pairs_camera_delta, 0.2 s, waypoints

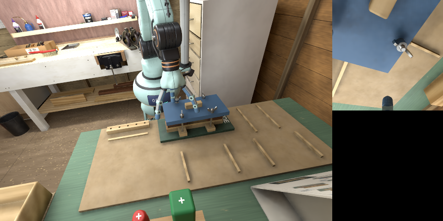R 37 -10 605, 13 88 46, 9 45 -89, 142, tips 0 -79 147, 71 41 146, -71 41 147. Base. Camera 522, -11 -79 -61

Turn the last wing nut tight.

position x=+5 y=-14 z=+18 rotation rx=+0.0 ry=-0.4 rz=+0.0 thumb thumb_x=+0 thumb_y=-2 thumb_z=-1 index index_x=+0 index_y=+0 index_z=+0 middle middle_x=+0 middle_y=+0 middle_z=+0 | base forward=+0 left=+0 turn_left=+0.0
